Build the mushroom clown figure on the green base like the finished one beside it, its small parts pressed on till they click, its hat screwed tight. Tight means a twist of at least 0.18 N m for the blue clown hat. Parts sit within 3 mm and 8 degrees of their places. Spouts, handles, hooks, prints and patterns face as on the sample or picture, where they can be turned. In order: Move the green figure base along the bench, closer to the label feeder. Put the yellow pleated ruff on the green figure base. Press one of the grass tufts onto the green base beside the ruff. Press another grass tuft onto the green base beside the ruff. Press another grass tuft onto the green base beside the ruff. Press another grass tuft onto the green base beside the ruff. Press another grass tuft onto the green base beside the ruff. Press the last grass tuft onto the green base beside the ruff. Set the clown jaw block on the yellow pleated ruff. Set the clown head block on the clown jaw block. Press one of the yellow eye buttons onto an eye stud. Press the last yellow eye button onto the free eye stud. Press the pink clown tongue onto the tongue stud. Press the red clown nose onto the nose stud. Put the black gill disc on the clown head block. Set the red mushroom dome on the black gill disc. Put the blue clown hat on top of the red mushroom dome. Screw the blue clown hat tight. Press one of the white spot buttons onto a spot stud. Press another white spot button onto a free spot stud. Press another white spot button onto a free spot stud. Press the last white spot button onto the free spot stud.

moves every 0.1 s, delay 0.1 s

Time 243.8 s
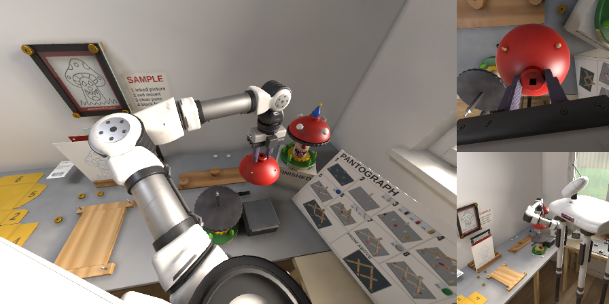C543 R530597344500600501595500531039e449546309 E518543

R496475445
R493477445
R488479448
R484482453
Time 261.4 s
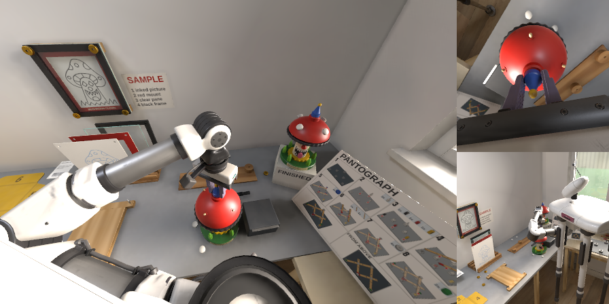C543 R491603315500600500414500550028e418564266 E518543

hold
R501502499499501500510
R501502499499501500508
hold
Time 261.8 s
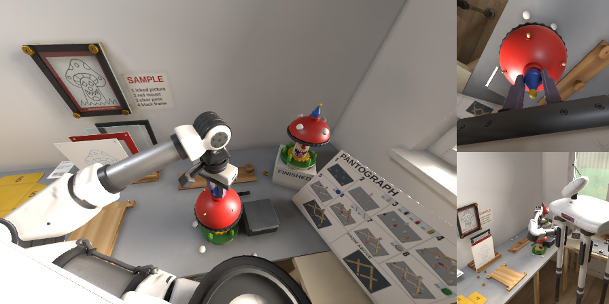C543 R491603315500600500415500553028e418564267 E518543

hold
R500501500
hold
R500500500500488500500
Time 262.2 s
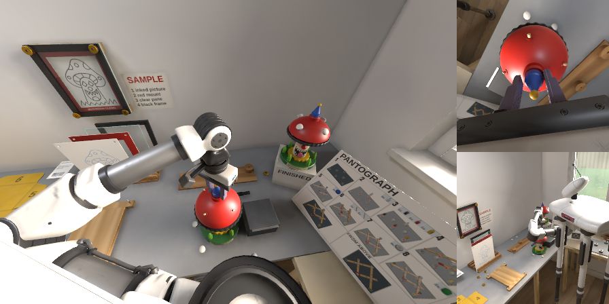C543 R491604315500600500415500553036e418565267 E518543

R500500500500467500500e501482491
R500500500500450500500
R500499500500443500500
R500500500500442500500e506469486
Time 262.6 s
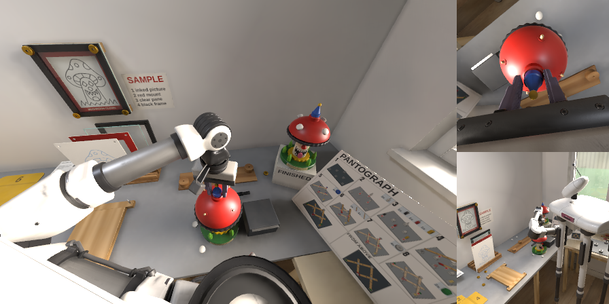C543 R491604315500600499402500518036e418559264 E518543

R500500501500442500500
R500500500500442500500e507475489
R500500500500442500500e504487494
R500500500500442500500e500499498
